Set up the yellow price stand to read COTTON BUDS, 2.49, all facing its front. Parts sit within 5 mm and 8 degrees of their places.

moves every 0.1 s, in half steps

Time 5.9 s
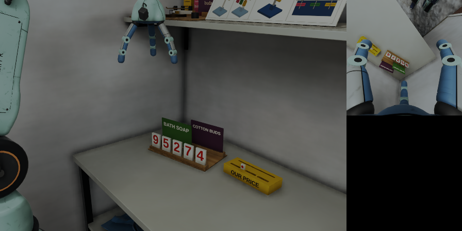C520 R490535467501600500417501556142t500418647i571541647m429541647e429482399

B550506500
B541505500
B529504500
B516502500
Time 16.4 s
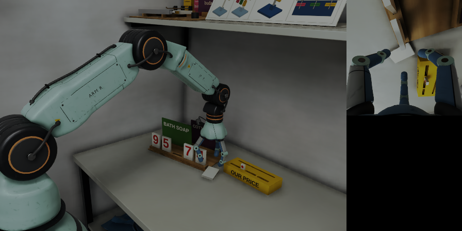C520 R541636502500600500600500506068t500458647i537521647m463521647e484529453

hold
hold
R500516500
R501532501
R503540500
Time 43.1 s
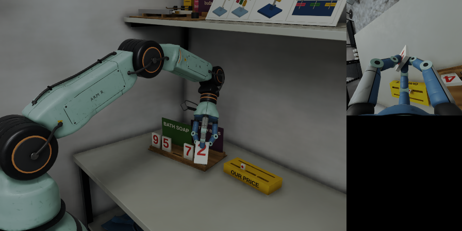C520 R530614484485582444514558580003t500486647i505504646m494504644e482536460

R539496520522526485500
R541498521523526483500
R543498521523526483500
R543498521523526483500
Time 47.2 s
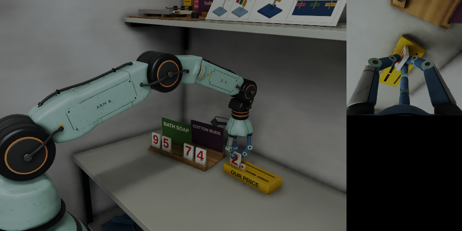C520 R563631501502600505577495563011t500481647i508506646m490506645e494543450

Rt500489499m488507501
Rt500495500
Rt500501500i506502500m495503501
Rm497501501
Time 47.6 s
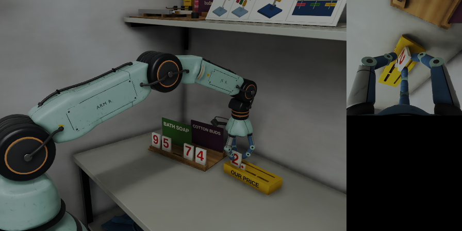C520 R563631501502600505577495563034t500474646i521513646m479513646e494543450

Rt500501500
R500494500
R500480500
R500464500
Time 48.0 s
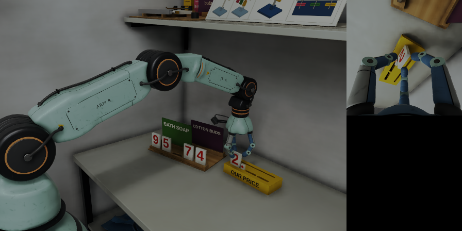C520 R563628501502600505577495563035t500474646i522513646m478513646e494542450

R499448501
R487434505
R468424514
R444432522499494501500
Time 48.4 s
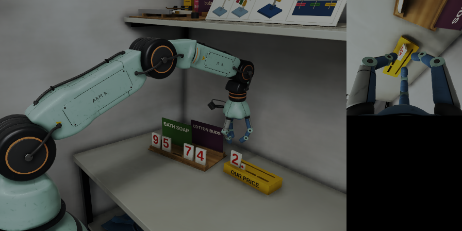C520 R559613503502600505577495564035t500474646i522513646m478513646e490534449

R422460535496484502500
R410488539493478502500
R408510541493478502500
R419518535496482502500
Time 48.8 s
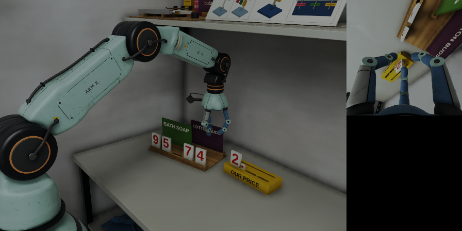C520 R539612511501600501566499575035t500474646i522513646m478513646e480523453

R440516527497488503500
R464510516
hold
R497500500
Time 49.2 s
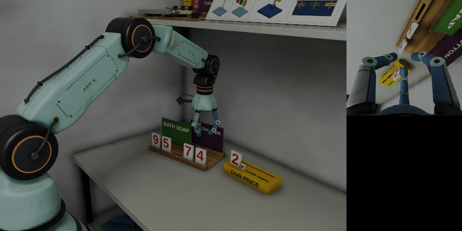C520 R533614514500600500563500577035t500474646i522513646m478513646e476521455

hold
hold
R500516500
R500534500
R500552500
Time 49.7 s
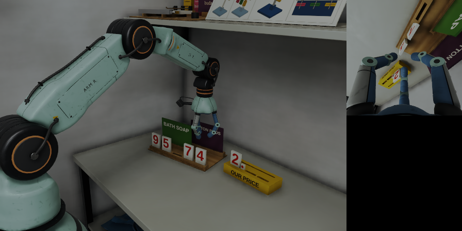C520 R533617514500600500564500577035t500474646i522513646m478513646e476523456

R500562500
R500562500
R500550500
R500540500
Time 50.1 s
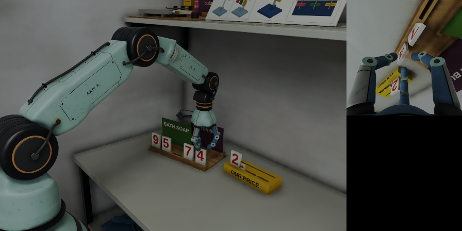C520 R532630514500600500564500577035t500474646i522513646m478513646e478528458

R500532500t500505500i496498500m504498500
R500520500
R500512500t500505500m504498500
R501506499t500505500i496498500m504497500
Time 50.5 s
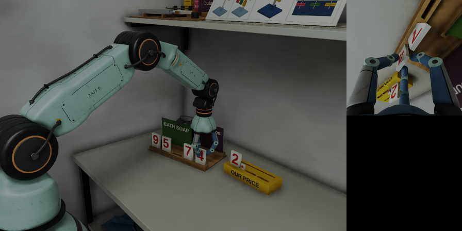C520 R533635514500600500564500577027t500479646i519511646m481511647e479531459

R500504497t500505500m504497500
R499502499t500505500i496498500m504497500
Rt500505500i496498500m505498500
Rt500505500i496498500m505498500
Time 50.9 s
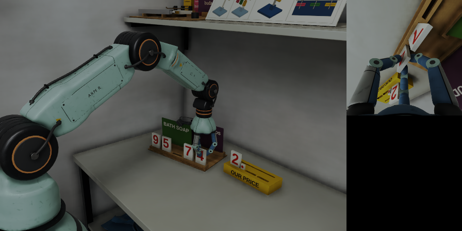C520 R532635514500600500564500577016t500485647i515509646m486508647e479531459

Rt500505500i496498500m505497500
Rt500499500i496497500m500499500
Ri496497500
Ri495496500
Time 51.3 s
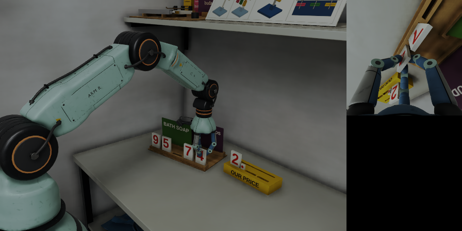C520 R532635514500600500563500577013t500485647i512507647m488507647e479531459

Ri495496499
R500498500i495496499
R500486500t500502499i498498499m502499499
R500472500t500509496i492495495m510494495
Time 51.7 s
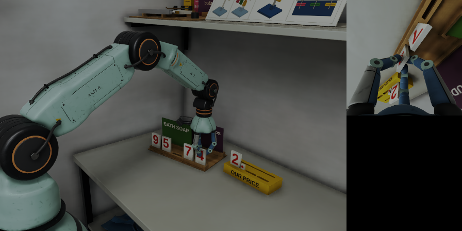C520 R532634514500600500564500577011t500484647i508505647m487507647e479530458

R500458500t500515493i485491490m517490490
R504448498t500518491i481488486m519489488
R514438494t500517491i484487487m514490490
R528428487i484487487
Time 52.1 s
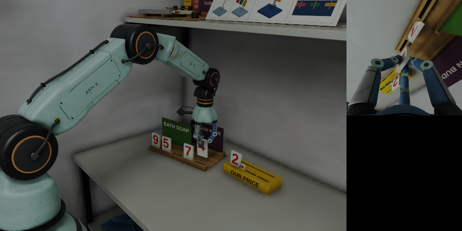C520 R534623513500600500564500577003t500487646i505505646m493505645e478525456

R547432475
R564444466500504500500t500517491i485486488m513489491
R577462457500508500500
R586474451501512499500
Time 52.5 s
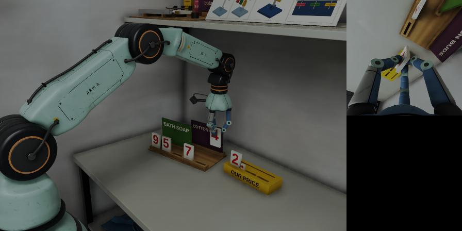C520 R547610506500600500566500575003t500487646i505505646m493505645e483525451

R584484447501514499500
R580490446501514499500
R578496441500514497500i486485488m512489491
R571502443500514497500
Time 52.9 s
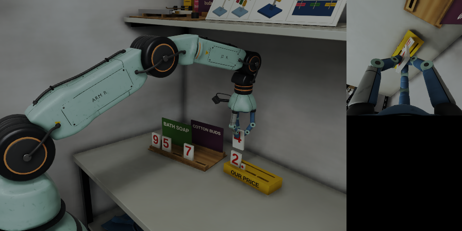C520 R565608494501600501574498568003t500487646i505505646m493505645e492533446

R555512455501512499500
R537522471501508499500
R519524488
R506520497i486484488m511488491
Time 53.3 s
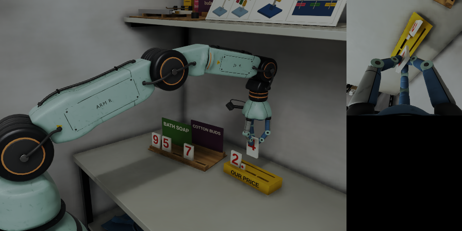C520 R574612487502600502578498563003t500486646i505505646m493505645e498540443

R500510500
hold
hold
R500518500503498500500
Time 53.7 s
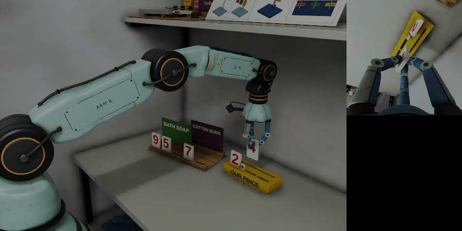C520 R574613487502600502578497563003t500486647i505504646m493504645e498540443

R500540497504498501500i487484488
R500554497
R500558500t500518490i488483488m510489492
R500548500
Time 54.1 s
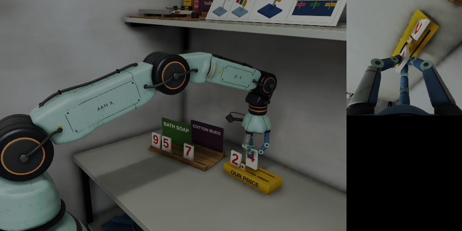C520 R574624486501600504577497564003t500486647i505504646m493504645e499543443

R500532500
R500520500
R500518500
R501514501
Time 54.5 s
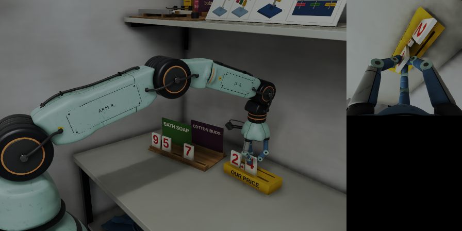C520 R574630487501600504577497564003t500486647i505504646m493504645e499545443

R501506501m509489493
R501504501
R501508501501500499500
R501514501i489483489m508489493
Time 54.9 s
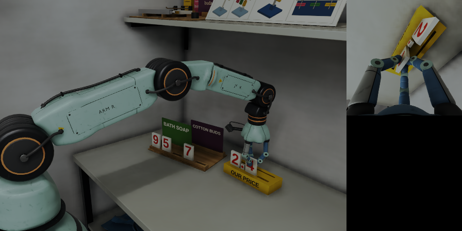C520 R574631487502600504577496564003t500486647i505504646m493504645e500546443

R501514501
R500510500
R500504500
hold
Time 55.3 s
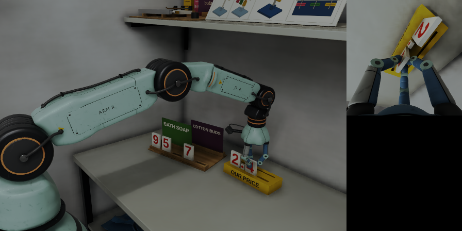C520 R574633487502600504577496564003t500486647i505504646m493504645e500547443

hold
Rt500510495i493493495m504494497
R500502500t500500501i499500500m501500500
R500500500t500498500i502501500m498501500
R500500500t500496500i504502500m496502500
R500500500t500490499i513506500m489505500
Rt500487499i518509500m484508501
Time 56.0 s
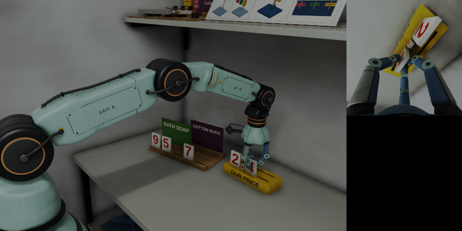C520 R574633487502600504577496564014t500480647i510507646m489507645e500547443

Rt500493499i513506500m489506501
Rt500499500
hold
R500498500
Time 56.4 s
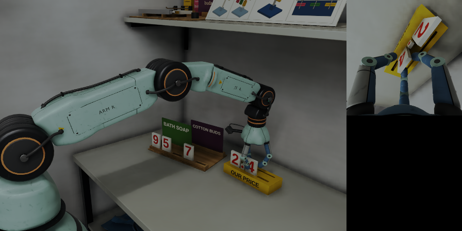C520 R574633487502600504577496564036t500474647i523513646m478513646e500547443

R500484500
R500466500i500500501
R499448501
R492434506
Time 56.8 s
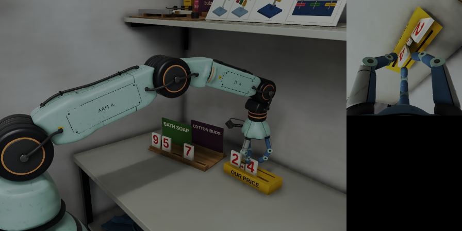C520 R574626487502600504577496564036t500474647i523513647m478513646e499543443

R477432517
R460434529499498501500
R438448544499496501500
R422466556499496501500
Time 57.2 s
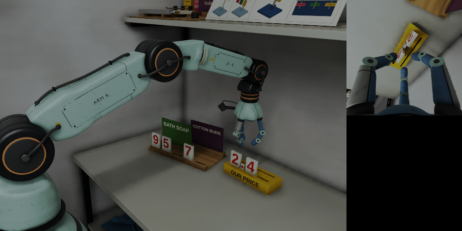C520 R566612493502600504576496565036t500474647i523513647m478513646e493533445

R415482563499494501500
R414494565499494501500
R409500566499494501500
R409502566499494501500
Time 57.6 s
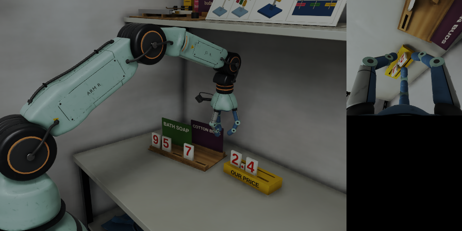C520 R547610507501600503573497568036t500474647i523513647m478513646e482524451

R409504566499492501500
R411506565499492501500
R411504565499494501500
R411504565500494500500
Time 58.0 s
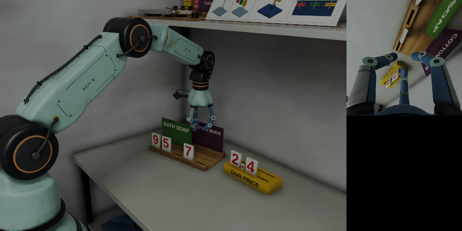C520 R527611522501600502570498572036t500474647i523513647m478513646e473521458

R409506566500492500500
R412508563499492501500
R414508565499494501500
R414506565499494501500
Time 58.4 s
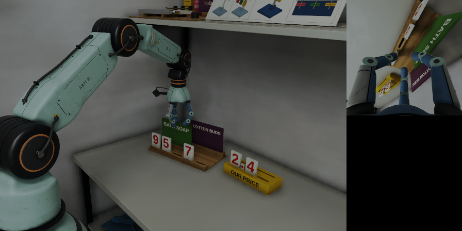C520 R507612536501600501566499575036t500474647i523513647m478513646e464522465

R415506563
R419508559499496501500
R440504545
R459504530
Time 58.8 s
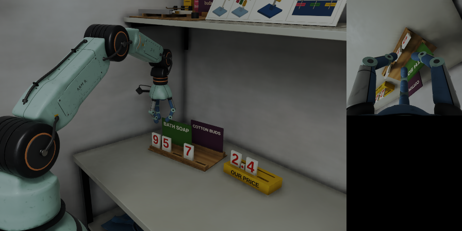C520 R490614549500600499563500577036t500474647i523513647m478513646e456527472

R479500514
R493500505
hold
R500502500500498500500
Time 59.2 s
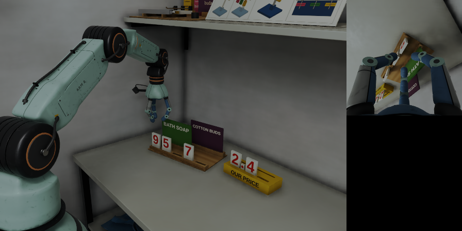C520 R488614551500600500564500577036t500474647i523513647m478513646e455528473

hold
R500502500
R503514500
R501530501
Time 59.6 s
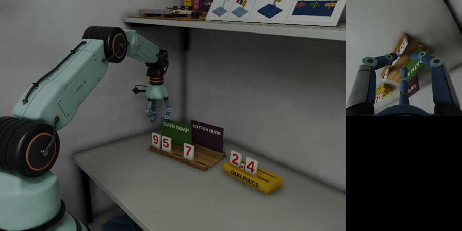C520 R488615551500600500563500578036t500474647i523513647m478513646e455529473

R501550501
R500562500
R500562500
R500552503
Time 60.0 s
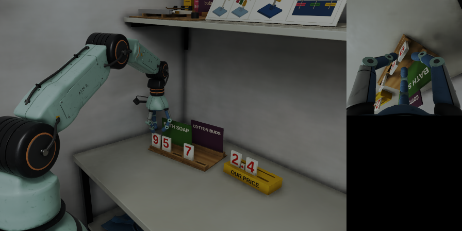C520 R488627551500600500563500578036t500474647i523513647m478513646e456534476

R501540501
R500530500t500505500i495497500m503498501
R500520500
R500512500t500505500i495497500m504498500
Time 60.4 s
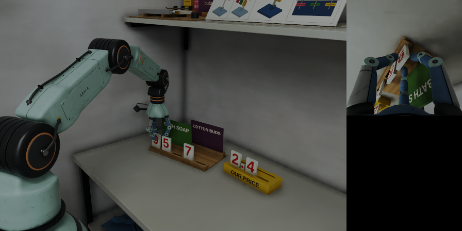C520 R488634551500600500563500578030t500478647i520511647m479512647e457537477

R500506500t500505500i495497500m505497500
R499504499t500505500i495497500m505497500
Rt500505500i495497500m505497500
Rt500505500i495497500m505497500
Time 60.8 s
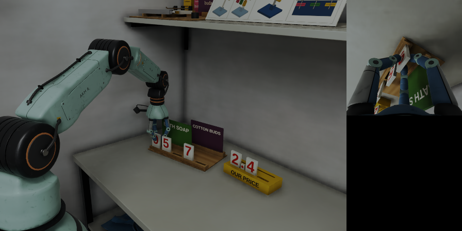C520 R488635551500600500563500578017t500484647i514508647m485509647e457538477

Rt500505500i495497500m505497500
Rt500501500i494497500m505497500
Rt500500499i499499499m506497499
Rm507496499
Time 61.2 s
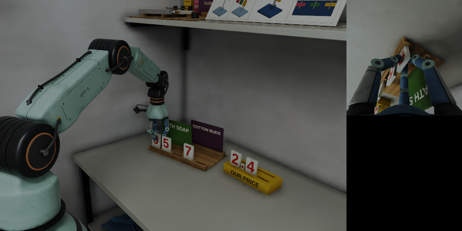C520 R488635551500600500563500578010t500485647i510507648m489507648e457537477

Rm506496499
Rt500506498i493495497m505497497
R500498500t500512495i485491492m511493492
R500484500t500518491i480488487m517489486
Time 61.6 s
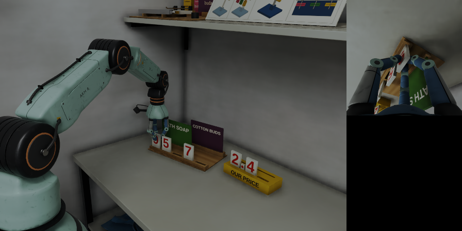C520 R488635551500600500563500578005t500485647i507505646m494505646e457537477

R500470500t500518491m516487487
R500456500i483488488
R499446501t500517491
R497426503t500516491i482488487m517488487
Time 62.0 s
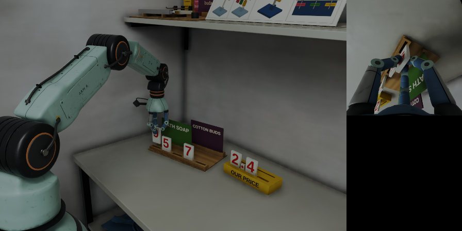C520 R488626551500600500563500578003t500486647i506505645m495505646e456533476

R499414501
R507420493
R519438482500502500500
R541458467500504500500
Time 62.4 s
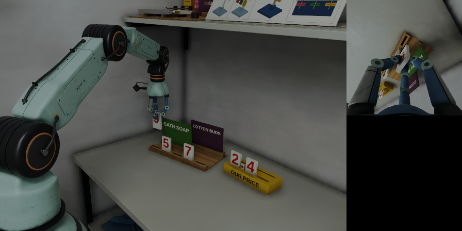C520 R489610549500600500563500577003t500486646i506505645m495505646e455526472

R559474454500504500500
R572488442501504499500
R581498436501506499500
R582504434501506499500
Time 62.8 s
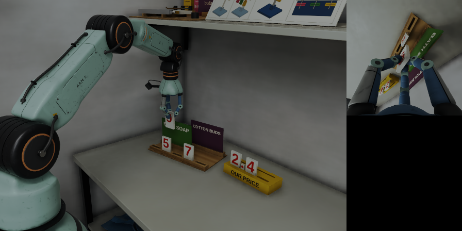C520 R504606537501600501566498575003t500486646i506505645m495505646e461520464

R581508436500506500500
R582508434500506497500
R582510434500504497500
R582510434501504499500
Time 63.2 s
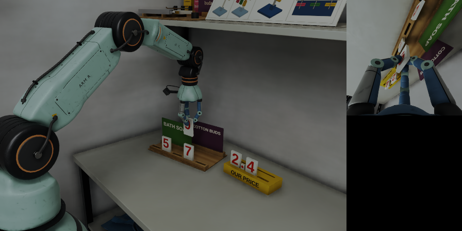C520 R522608523502600502569497572003t500486646i506505645m495505646e469518457

R581508436501506499500
R581506436500506497500
R582506434500506497500
R582504434501506499500
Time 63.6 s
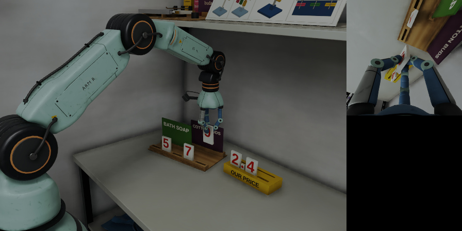C520 R540610508503600502572496569003t500486646i506505645m495505646e478519451

R581500436501504499500
R584498435501504499500
R581498436501506499500
R581494436500506497500
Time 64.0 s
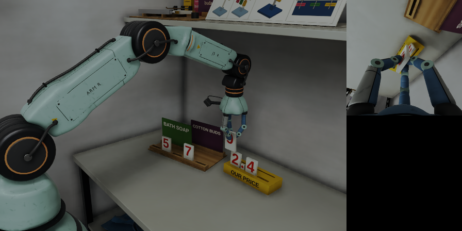C520 R559610494503600504575495566003t500486646i506505645m495505646e487524444

R581492436500504497500
R581494438501504499500
R577500443501504499500
R560514455500504497500
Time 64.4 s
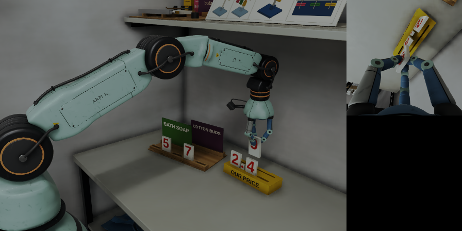C520 R576609480504600504577494564003t500486646i506505645m495505646e497533438

R541522470
R519522485500502500500
R506518497
R500510500
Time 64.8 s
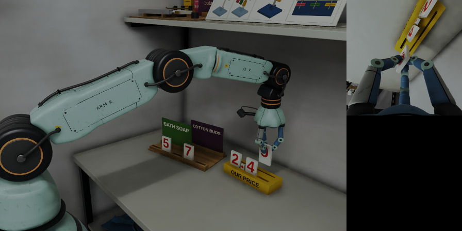C520 R582613476505600504578494563003t500486646i506505645m495505646e501539437

hold
R499500501
hold
hold
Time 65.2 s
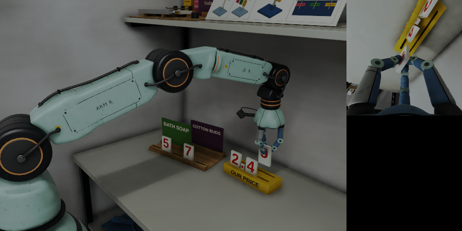C520 R582614476505600504578494563003t500486646i506505645m495505646e501539437

hold
R500516500501500499500
R501536499504500498500
R501550499
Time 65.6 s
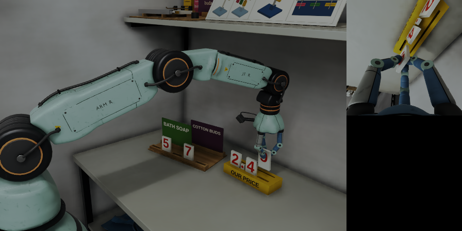C520 R582619476505600506578492563003t500486646i506505645m495505646e501539436

R501556499503500500500
R500546500
R500530500
R499520501
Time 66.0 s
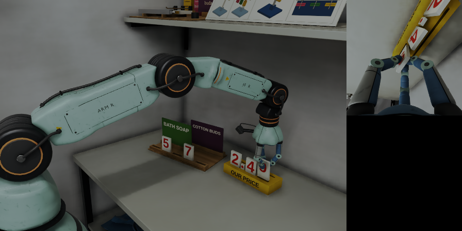C520 R582628476505600507578492563003t500486646i506505645m495505646e502542437

R501516501
R503510503501500499500
R503508503
R503506503501500499500
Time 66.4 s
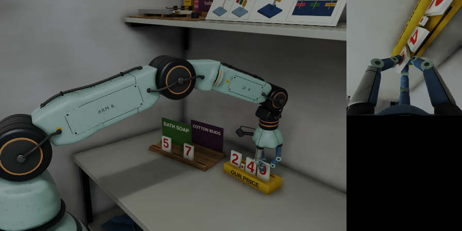C520 R582630476506600507578491563003t500486646i506505645m495505646e502544437

R503510503
R503514503
R501516501
R501510501
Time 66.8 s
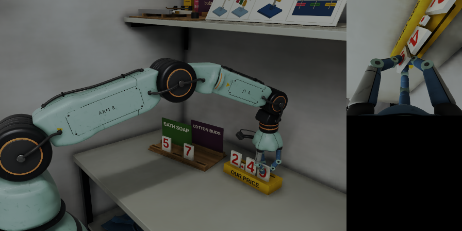C520 R583633477506600507577490563003t500486646i506505645m495505646e503545437

hold
R500500500
hold
Rm517489487
Rt500509495i490493492m509493492
R500498500t500497498i505501498m495501498
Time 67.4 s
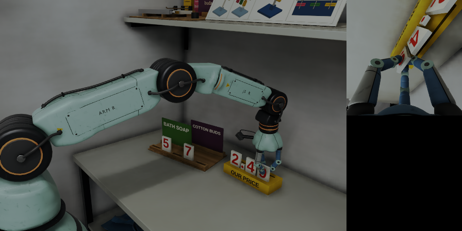C520 R583633477506600507577490562003t500486646i506505645m494505646e503546437

R500496500t500489500i515507501m485507501
Rt500488501i517508502m483508502
R500498500m486507502
Rt500497501i506503501m494503501
